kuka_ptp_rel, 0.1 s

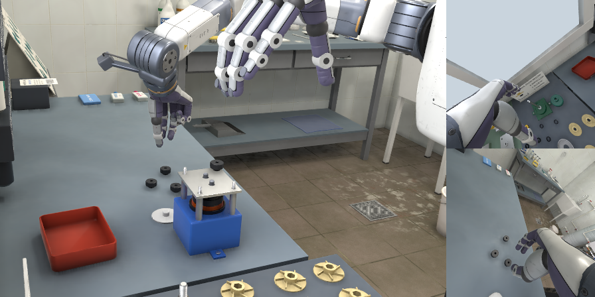R joints 100 43 -116 81 -91 107 -20, 543 -380 136, 0 1 -100, -58 -81 -1, 31, tips 15 24 125, 24 70 125, 6 70 125, -10 40 66, -22 39 59. L joints 103 35 -73 100 71 -96 62, 572 116 392, 0 0 -100, -100 0 0, 96, tips 15 12 123, 21 -106 124, 4 -106 125, -13 -107 122, -28 -104 102. Torso joints 740. Base. Camera 819 528 505, -39 -84 -38, -92 39 6

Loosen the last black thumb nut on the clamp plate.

R: PTP_REL {A1 0.35, A2 -0.39, A3 0.14, A4 -2.14, A5 7.05, A6 0.48, A7 9.78}
R: GRIP(31.0)
L: PTP_REL {A1 0.04, A2 -0.11, A3 -0.02, A4 -0.04, A5 -0.01, A6 -0.05, A7 0.05}
